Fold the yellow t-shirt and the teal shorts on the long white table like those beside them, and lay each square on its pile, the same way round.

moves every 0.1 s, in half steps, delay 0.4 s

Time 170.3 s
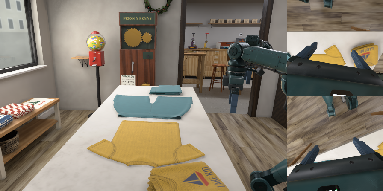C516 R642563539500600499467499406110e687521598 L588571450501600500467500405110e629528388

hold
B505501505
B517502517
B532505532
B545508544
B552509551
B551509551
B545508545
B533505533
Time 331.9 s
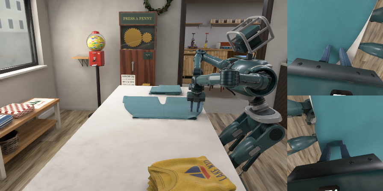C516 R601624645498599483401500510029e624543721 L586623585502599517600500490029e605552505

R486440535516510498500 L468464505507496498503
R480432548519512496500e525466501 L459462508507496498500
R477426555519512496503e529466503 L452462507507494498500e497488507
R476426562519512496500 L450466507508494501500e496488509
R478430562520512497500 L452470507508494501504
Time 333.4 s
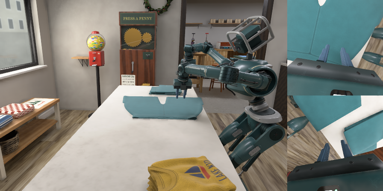C516 R590579678508598519406501534038e637528722 L561601589499594533600500502036e604548508

R495486519 L490498503502498501500
hold
R500500500502500501500
hold
hold
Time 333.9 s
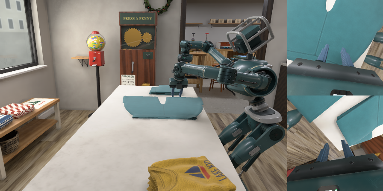C516 R586572689512596526408501539041e638526722 L555599589498593537600500505039e602549510

hold
B504500504
B516498515
B531496530
B545495543
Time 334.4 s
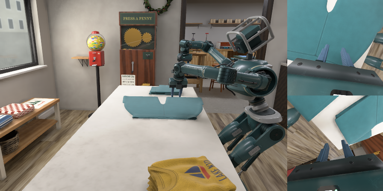C516 R586570691512595528408500540041e638525721 L555599590498593537600500506039e602549510

B553495550
B553495551
R500500500 B547496546
B536496535
B521498520
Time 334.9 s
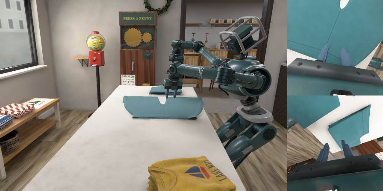C516 R563570682509595529405500531041e617525719 L542599579494593537599500516039e599549505

hold
hold
hold
hold
hold
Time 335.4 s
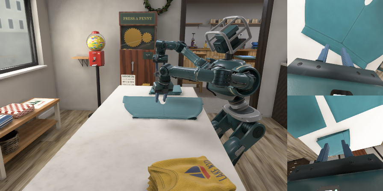C516 R534571668506595530402500518041e578525710 L527600562490593536596500529039e592549496

hold
R480506501495502502500 L491500501
R457514501488506504500 L480500501502498501500
R442522501483508506500 L473502503504496501500
R436524499480508507500 L471502504504496501500
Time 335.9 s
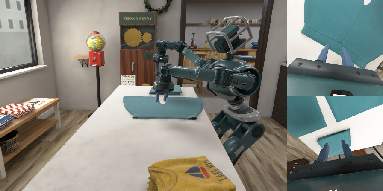C516 R535571668506595530402500518041e579525710 L528599563489593536596500528039e592549496

R432528500477510509500 L468504505504496501500
R425532501476510508500 L464506504504494501500
R420536502473510509500e484522498 L462508505504494501500
R419540499472512511500 L460510504504494501500
R421542500470514512500 L460512504504494501500
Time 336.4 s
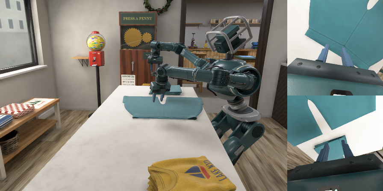C516 R522575669502599516403498525041e576529710 L521599563488592538595500531039e590550499

R421546500470514512500 L460514504503494503500
R422548502470514512500 L460514504505494504500
R425550499468514511500 L460516504506492502500
R427550500470514512500 L461518502504492501500
R432552500472512511500 L464518504504496501500
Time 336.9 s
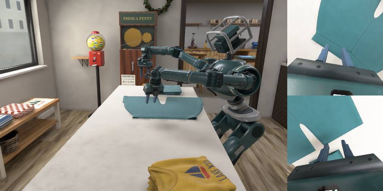C516 R501586669494599491407498537041e570536709 L511602565485590540593500536039e585553504

R438552500477510510500 L466522504
R445554498483508511500 L467526502
R449552498486506509500 L469532503499498502500
R453550499488506508500 L471532502
R461548500489506506500 L475534503
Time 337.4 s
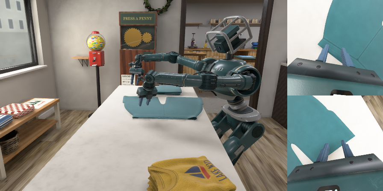C516 R481600670482593467412500548041e564547707 L500607566481588543591499541039e580557510

R468546500491506507500 L478532502
R473538498492504505500 L480528501500500500500
R478532500492504503500 L485522501
R487518499 L491514501
hold
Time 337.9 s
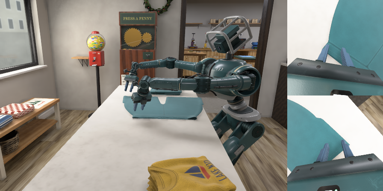C516 R469614670473586457416500554041e558558702 L493616567481588543591500541039e575563519

hold
hold
hold
hold
hold
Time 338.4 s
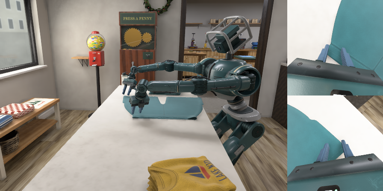C516 R465619670470584455417500555041e556564698 L490620567481588543591500541039e573566524

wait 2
R503508499 L500508500
R503516499 L500516500
R500520500 L500520500
R500518500 L500518500
R501514498 L500514500
R500510500 L500510500
R500506500 L500506500
R500506500 L500506500
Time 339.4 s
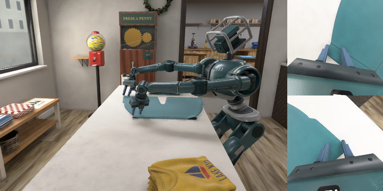C516 R466622670470584455417500555041e556565698 L490622567481588543591500541039e573567524

hold
hold
hold
hold
hold
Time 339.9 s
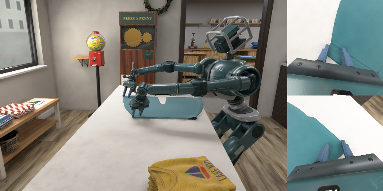C516 R466625670470584455417500555041e556566698 L490624567480588543591500541039e573569524

R500504500
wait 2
R500506500
R500508500500500500496 L500506500500500500497
L502506501
R503508499500500500495 L504506501498500499497
R503508499 L503506503
R503508499502500501496 L504506501500500500496
R503508497 L504506501
R503508499501500498496e499492502 L502506501500500500496
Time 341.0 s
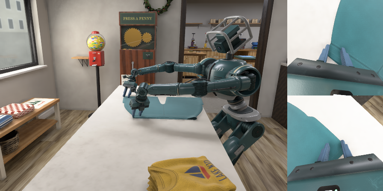C516 R466625670470584454417500555034e556566698 L490624567480588543591500541033e573569524

R505508498 L504506501
R503508499501500498496 L504506501498500499496
R503508499 L504506501
R503508499502500501496 L504506501501500498496
R504508500
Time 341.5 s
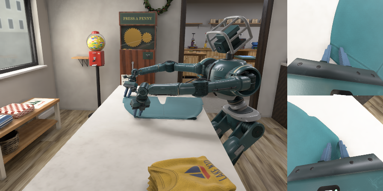C516 R467625669470584454417500555025e557565700 L491624567480588543591500541025e574568523

R503508499501500498497 L504506501498500499497
R504508500 L506506502
R504508500501500498493 L504506501501500498493
R505508498500500500493 L506506502501500498493
R505508498 L507506503
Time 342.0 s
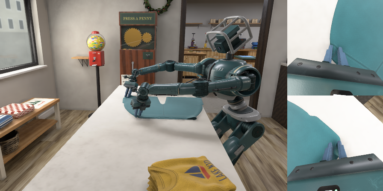C516 R468625668469584454417500555015e557564701 L492624568480588543591500541015e574568522

R505508498503500499495 L506506502498500499495
hold
hold
hold
R502504501 L502504501501502498500
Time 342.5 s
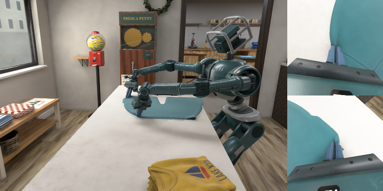C516 R469625668469583454417500555004e558564702 L493624568480588543591500541004e575568520

R504500501501498498500 L504502501502502501500
R506494502503496499500 L504498501
R507486503502496501500 L506496500502502501500
R510482502502496501500 L506492500501504503500
R510480502502496501500 L506490500
R513476501504496501500 L506486500501502503500
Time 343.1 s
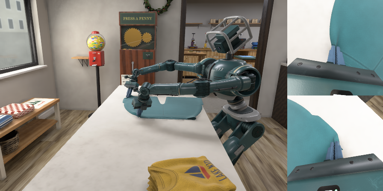C516 R469625668470584455416500555003e558563703 L494624568480588543591501541004e575568519

R515476501504496501500 L508486501501502503500
R516470502502494501500 L510484502503504503500
R518470503503494499500 L510482502503504503500
R521466502502494501500 L511480500503504503500
R525462501501494503500 L513478501503506503500
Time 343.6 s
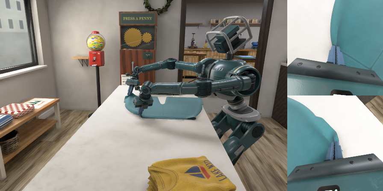C516 R472619668471585456414497551003e560560705 L495621569479587545592502539004e576567516

R527458502498492506500 L515476501502508505500
R531454503498492506500 L517474500504508506500e515484478
R536448501496492505500 L522472500504508506500
R540444501496490505500 L524470499504508506500
R542444501497490507500 L523470500504508506500
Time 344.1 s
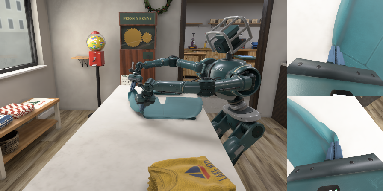C516 R477611668472585456412496547003e565556711 L498617569478585548594504535004e579565512

R544444502497490507500 L523468500504510506500
R545446500496490505500 L524468499504510506500
R548446499496490505500e534488524 L527470497504510506500
R548446497496490505500e538494525 L529472498504512506500
R551446496495488507500e536502524 L529470498505512504500
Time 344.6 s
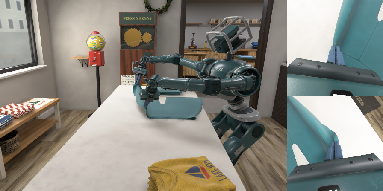C516 R488595669470582451409491539003e574553719 L504608569477582553596509528004e583562505

R553450497496488505500 L529472498505512504500
R555450497496488505500 L529472498504512506500
R553452497498488506500 L529474496504512506500
R553458497498488506500 L531476497505510504500
R553464497496488505500 L529480498505510504500
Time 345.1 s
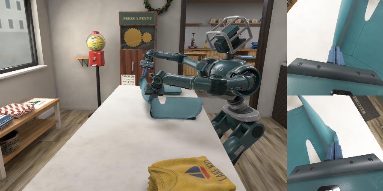C516 R501581668471578444406487531003e584552727 L512600569479578559597513519004e588560499

R551468496496488505500 L529482498504512506500
R549472495498490506500 L529486498502512505500
R549476495500490506500 L527488497502510505500
R546478496499490504500 L525488497502510505500
R544480497499490504500 L525490497500510504500
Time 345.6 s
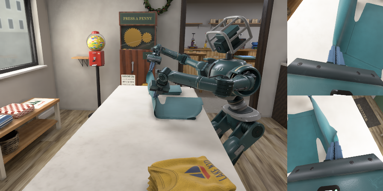C516 R516569667473574439404482522003e592554731 L520593568481574564598517509004e593559493

R542484497499490504500 L524492499500510504500
R539486498500490504500 L522492498502508505500
R536488496500492504500 L520494499503508503500
R534490496499494504500 L518494498501506503500
R531492497499494502500 L518496498501506503500
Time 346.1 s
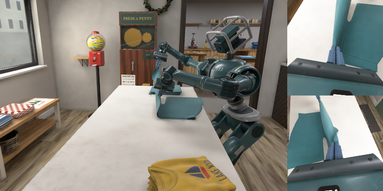C516 R527563665475572436403478514003e598557734 L526590567483572567598522501004e598560489

R526494499499494502500 L513496499501506503500
R513496499 L507498498
hold
hold
hold
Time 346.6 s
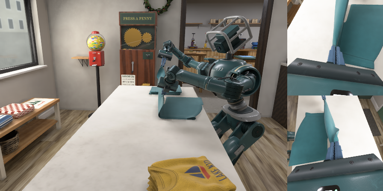C516 R537560664476571434403475508003e603560736 L532589567485571569597525496004e601561486

hold
hold
R501498503
hold
R500498500
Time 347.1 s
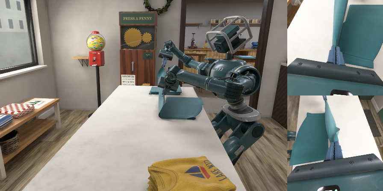C516 R539560664477571433404475507003e604561736 L533588567486570570597525494004e602561486

hold
hold
hold
hold
hold
hold
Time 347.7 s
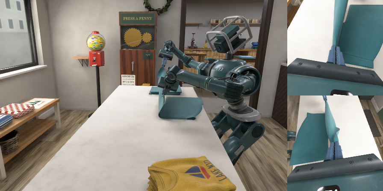C516 R539559664477571433404475507003e603561736 L532588567486570570597525494004e602561486

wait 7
R516506502501496503500 L511504500499504504500
R534514500502494505500 L520508499498506506500
R549520502503492508500 L526510499497508507500
R555524502505490508500 L530512499496510509500
R558524501505490508500e536538505 L532514500496510509500
R556524500503490508500e533542504 L530514499497510507500e521502484
R549522500502490505500 L528512500497510507500
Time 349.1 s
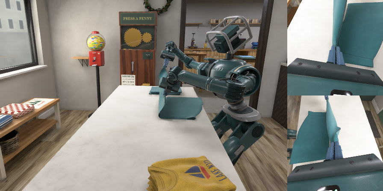C516 R543561664477571433404472504003e606563737 L535589567486571569596528491004e603562485

R540518501503492503500 L522510498498508506500
R523510502503496503500 L513506499
hold
hold
hold
